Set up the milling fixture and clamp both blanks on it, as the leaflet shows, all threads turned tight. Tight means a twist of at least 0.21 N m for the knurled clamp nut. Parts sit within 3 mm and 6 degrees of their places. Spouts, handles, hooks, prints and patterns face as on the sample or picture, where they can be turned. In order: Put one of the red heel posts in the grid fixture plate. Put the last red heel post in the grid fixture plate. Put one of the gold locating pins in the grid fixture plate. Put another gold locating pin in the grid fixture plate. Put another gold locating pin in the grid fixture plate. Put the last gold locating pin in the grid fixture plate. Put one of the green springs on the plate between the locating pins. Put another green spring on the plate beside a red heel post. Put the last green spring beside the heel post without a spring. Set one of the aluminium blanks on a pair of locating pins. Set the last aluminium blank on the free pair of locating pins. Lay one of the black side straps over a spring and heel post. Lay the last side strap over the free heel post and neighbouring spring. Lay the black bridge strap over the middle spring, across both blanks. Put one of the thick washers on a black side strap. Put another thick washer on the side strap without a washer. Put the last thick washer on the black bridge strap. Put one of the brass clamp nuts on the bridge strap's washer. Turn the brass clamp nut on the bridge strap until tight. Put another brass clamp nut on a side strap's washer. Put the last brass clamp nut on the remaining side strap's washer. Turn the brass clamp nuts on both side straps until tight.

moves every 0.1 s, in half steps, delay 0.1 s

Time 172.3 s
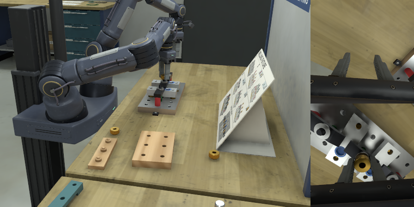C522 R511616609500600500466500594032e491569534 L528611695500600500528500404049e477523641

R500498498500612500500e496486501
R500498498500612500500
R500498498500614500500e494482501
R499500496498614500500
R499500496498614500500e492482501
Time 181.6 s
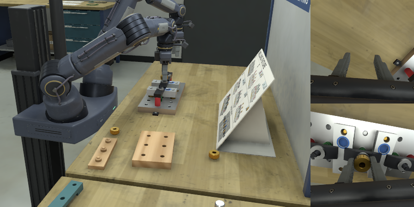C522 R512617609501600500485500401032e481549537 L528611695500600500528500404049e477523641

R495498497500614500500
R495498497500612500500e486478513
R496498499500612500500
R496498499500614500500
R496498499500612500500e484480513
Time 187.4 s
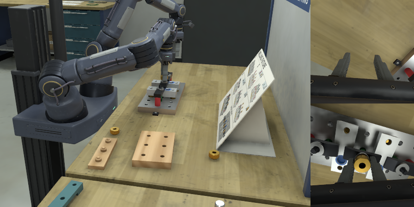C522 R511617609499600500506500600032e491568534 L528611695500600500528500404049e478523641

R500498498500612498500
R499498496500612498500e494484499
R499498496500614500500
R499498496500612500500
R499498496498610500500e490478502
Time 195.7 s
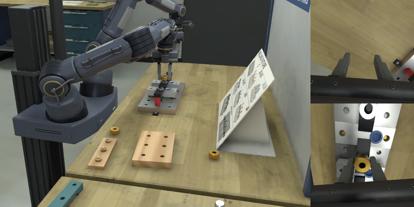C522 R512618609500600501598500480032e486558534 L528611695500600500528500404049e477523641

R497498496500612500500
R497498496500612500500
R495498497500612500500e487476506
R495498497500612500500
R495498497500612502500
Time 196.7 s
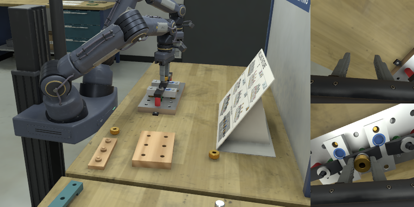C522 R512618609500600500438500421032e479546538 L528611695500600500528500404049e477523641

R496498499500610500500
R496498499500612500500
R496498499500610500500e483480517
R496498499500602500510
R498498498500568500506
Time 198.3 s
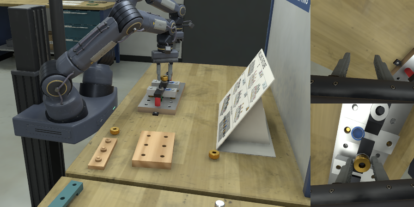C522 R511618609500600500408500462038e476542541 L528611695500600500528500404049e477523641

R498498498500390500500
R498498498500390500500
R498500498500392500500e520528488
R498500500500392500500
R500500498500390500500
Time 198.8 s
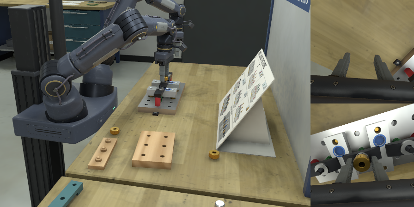C522 R512618609500600500483500402038e481549537 L528611695500600500528500404049e477523641

R498498498500392500500e517526491
R498498498500392500500
R498498498500388500500
R498498498500388500500e513526494
R496500499500390500500
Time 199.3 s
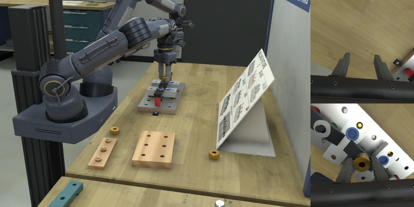C522 R511618609500600500572500431038e485555535 L528611695500600500528500404049e477523641

R498500500500390500500
R498498498500388500500e513526496
R498498498500390500500
R498500498500392500500
R498498500500390500500e510524498
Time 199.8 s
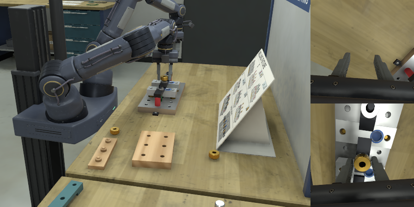C522 R511618609499600500598501522038e487561534 L528611695500600500528500404049e477523641

R498498498502388500500
R498500498502388500500e509524496
R498498498500390500500
R498498498500392498500e509520503
R498498498500388498500
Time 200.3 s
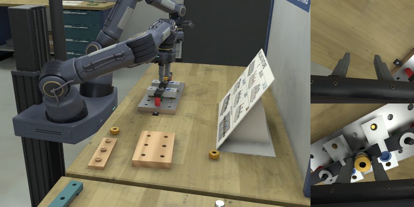C522 R512618609500600500534500594038e490566534 L528611695500600500528500404049e477523641

R498500498500392500500e508522501
R498500498500392500500
R498500498500402500481
R498498498500434500500e505514503
R498498500500470500500
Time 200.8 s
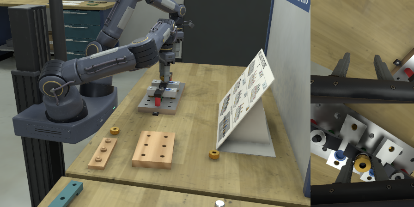C522 R511618609500600499452500588038e491570534 L528611695500600500528500404049e478523641

hold
hold
hold
hold
R498498498500544500500
R498498498500588500500
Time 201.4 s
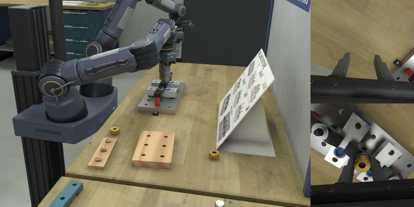C522 R511618609500600499458500591032e491570534 L528611695500600500528500404049e477523641

R498498498500608500500e493482497
R498498498500610500500e496488499
R497498496500608500500
R497498496500608498500e494484499
R497498496500608498500
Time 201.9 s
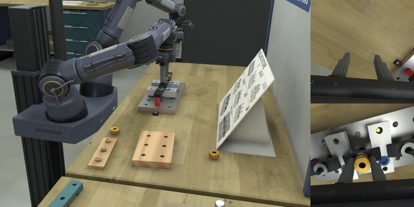C522 R511618609500600500551500586032e490565534 L528611695500600500528500404049e477523641

R497498496500610500500
R497498496500608500500e492480503
R497498496498610500500
R497498496498610500500e492482503
R498498498500610500500
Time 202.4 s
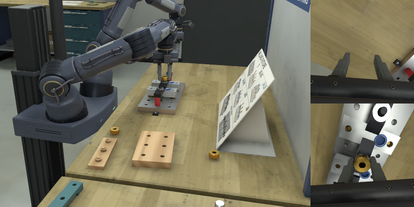C522 R512618609500600500600500504031e487560534 L528611695500600500528500404049e477523641

R498498498500608500500e491480504
R498498498500608500500
R498498498500610500500e489480506
R498498498500610500500
R498498498500608500500e489480508
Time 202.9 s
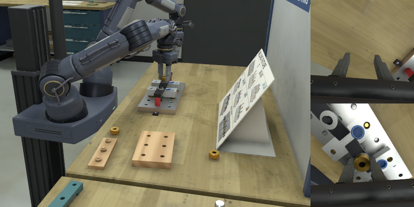C522 R511618609500600500558500419031e484554535 L528611695500600500528500404049e477523641

R500498498500608500500
R500498498500610500500
R500498498500612500500e486478511
R500498498500608500500
R499498496500610500500e486480511
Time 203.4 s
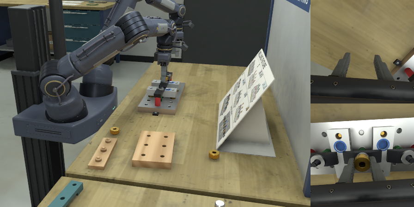C522 R511619609500600500466500406031e480548538 L528611695500600500528500404049e478523641

R499498496500612500500
R499498496498612500500e486480513
R499498496498608500500
R499498496498608500500
R497498496498606500500e482482515
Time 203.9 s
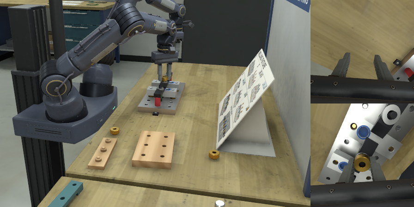C522 R511619609500600500403500477031e476542541 L528611695500600500528500404049e478523641

R497498494498598500510
R498498498500488500508
hold
hold
hold
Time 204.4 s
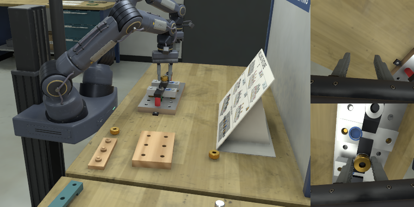C522 R512619609500600500401500489039e475541542 L528611694500600500527500404049e477523641

hold
R498500498500512500481
R498500498500524500500
R498498498500532500500
R498500498500532500500
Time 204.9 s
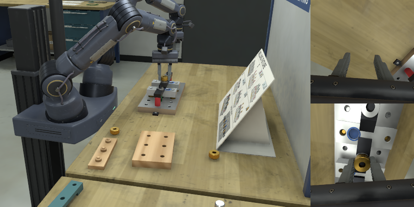C522 R512619609500600500400500503031e474540543 L528611695500600500528500404049e477523641

R498500498500520500500
R498500498500510500500
hold
hold
R498498498500504500513
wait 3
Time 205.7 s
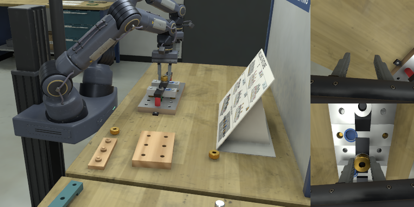C522 R512619609500600500400500510031e474540543 L528611695500600500528500404049e477523641

hold
hold
R497486496500500500500
R499462492500496500500
R508452466500476500506e494492467
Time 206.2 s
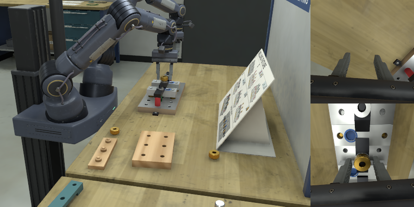C522 R512615608500600500401500510044e473539542 L528611695500600500528500404049e477523641

R521462425500448500500e498496433
R531484389500428500500e500504411
R531500379500422500500e497510407
R531510381500420500500
R533512380500418500500
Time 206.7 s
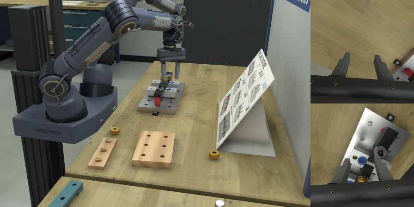C522 R519612583500600500412500453050e472540522 L528611694500600500528500404049e478523641

R533514378500418500500
R532514383500420500500e490526424
R533514378500418500500e491532426
R533514378500418500500e490534433
R533514380500420498500e489534439
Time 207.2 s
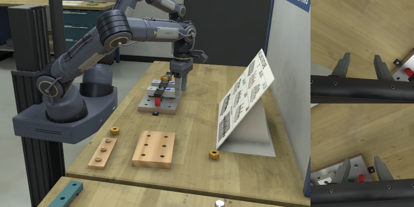C522 R528616551499600501467500406050e469546502 L528611694500600500528500404049e478523641

R532514383498420498500e490534445
R533514378498418500500e493536450
R533514378500418500500e494538454
R534514382500418500500e493540459
R533514380500416498500e498542464
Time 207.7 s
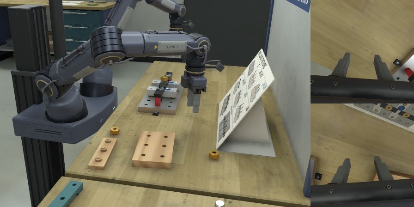C522 R537619520499600500537500407050e466556488 L528611694500600500528500404049e478523641

R533514380500416498500e503544471
R531516381498418500500e508546478
R532520386498422500500
R531526389500422498500
R524534408500436498500
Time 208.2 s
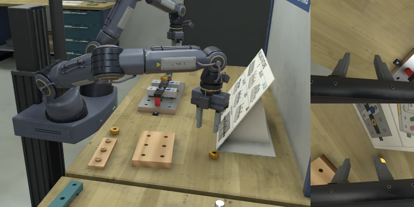C522 R546625490499600500589501455050e468567483 L528611694500600500528500404049e478523641

R517538436498456498500
R510530468498474498500
R504514489
hold
hold
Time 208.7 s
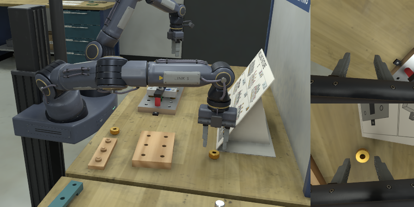C522 R549631480500600500597500476050e470572483 L528611694500600500528500404049e478523641

hold
hold
R498498502
hold
R498498502
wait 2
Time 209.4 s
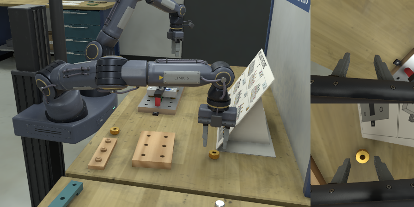C522 R549631481500600500597500476050e470572483 L528611694500600500528500404049e478523641

R498520500
R498540500
R498542500
R498530500500500500470
R498518500
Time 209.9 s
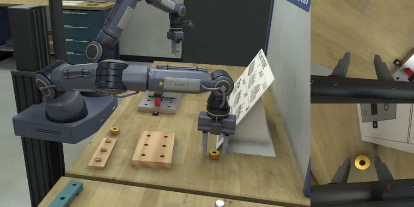C522 R549638481500600500597500476050e471575482 L528611694500600500528500404049e478523641

R498510500
hold
hold
hold
hold
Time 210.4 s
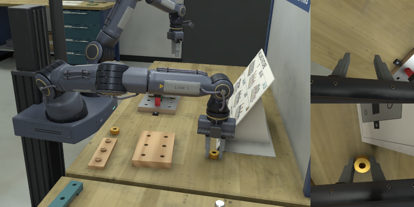C522 R549640481500600500597500476031e471576482 L528611694500600500528500404049e478523641

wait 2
R492476503500494500500 L493476485
R487452508500486500500e491482497 L487456464502500500500
R475424519500472500500e479466494 L477456429
R462410527500458500500e470452491 L469474396
R451398533500448500500e462442491 L464492377e431476441
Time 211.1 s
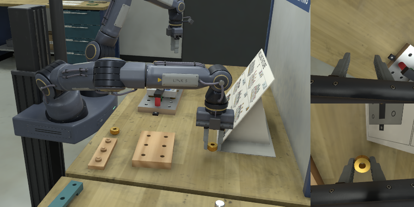C522 R546629484500600499600500490031e466569480 L525604684500600501528501404049e465517635

R446396536500444500500e458442491 L460506369e437484432
R444398541500442500500e459446495 L460512369e443492429
R444400541500442502500 L462514371e444498429
R443400543500444502500 L462514371e446504428
R443398543502444500500 L462514369e444508429
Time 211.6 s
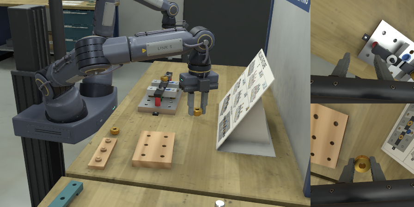C522 R532602493500600499591500541031e455554479 L515606650500600502528501404049e449515617

R441398543502442500500e457438520 L460514369e443512433
R441400543500442502500e455426532 L460514369e444518437
R445406542500448502500e456428538 L460516369e447520441
R448420540500454500500e459444532 L462516367e447524442
R457452530500468500500e466468516 L462516369e450528448
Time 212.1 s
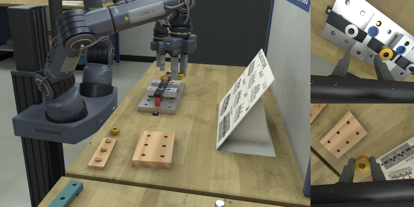C522 R517577504500600500561500579031e443537486 L505610615500600502528502404049e434519600

R468480524500480500500 L462514369e453530452
R482494513 L464514368e457532453
L464514370e461534454
L462516369e466536455
R500500502500500500500 L461514365e470538457
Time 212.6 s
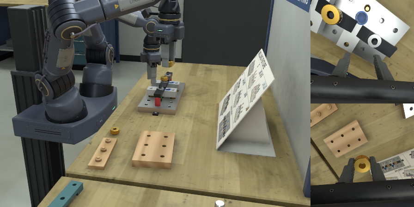C522 R512573508500600500550500587031e439535487 L496614581500600502528502404049e422529587

L462514367e476540456
R498498502 L462514367e480542457
L462516367e486544458
L464516368e495544458
L464514370496500501500e500546457
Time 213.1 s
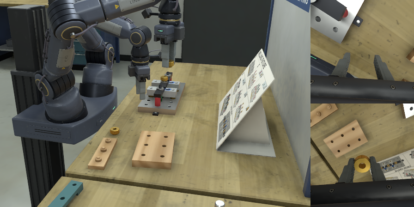C522 R512573508500600500550500587031e439535487 L486618547500600502528502404049e416540575

L462514367e506550456
L462516369e515552457
L464518368e524556455
L466522378e531558456
L468528388e537560459
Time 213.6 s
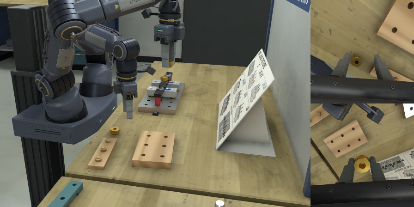C522 R512573508500600500550500587031e440535487 L476623512500600501528501404049e420555564

L478534421
L487536450
L494522477
hold
hold
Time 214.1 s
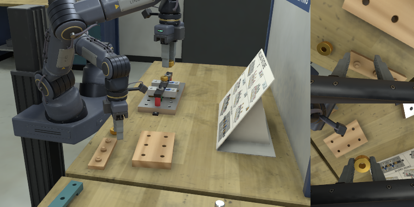C522 R512573508500600500550500587031e440535487 L472631497500600501528501404049e425563559

hold
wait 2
L501498504
L501498506
L501498504
hold
